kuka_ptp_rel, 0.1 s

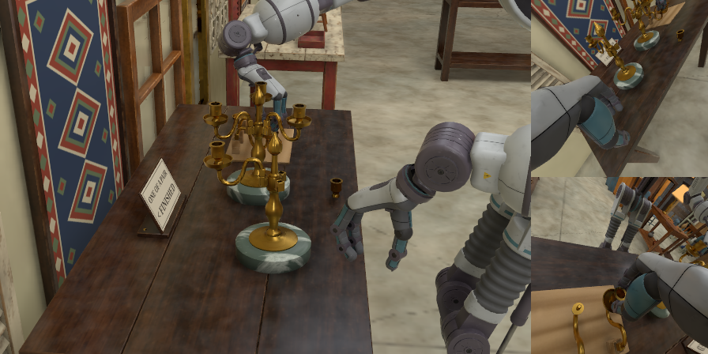R joints 78 49 -88 84 109 -87 -117, 589 -288 100, 3 -2 -100, -84 55 -4, 12, tips 22 38 152, 28 78 155, 6 64 150. L joints -42 48 32 136 62 -53 -15, 310 408 135, -2 0 -100, -88 47 1, 50, tips 21 -23 153, 30 -93 154, 6 -93 154. Torso joints 548. Camera 371 1400 741, 12 -90 -43, -99 -14 1

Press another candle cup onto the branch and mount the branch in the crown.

R: GRIP(0.1)
L: GRIP(50.0)
